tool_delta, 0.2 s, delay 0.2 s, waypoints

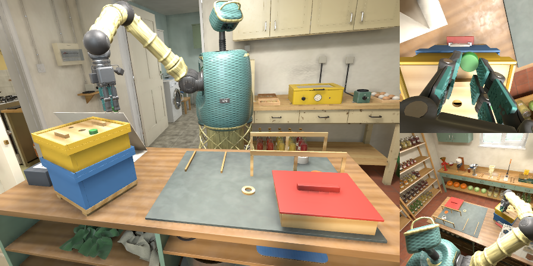R -361 167 847, 1 100 0, 62 0 -79, 26. Base. Camera 497, -2 34 94, 100 7 0

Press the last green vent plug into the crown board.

R408464462501499501491 B500500500
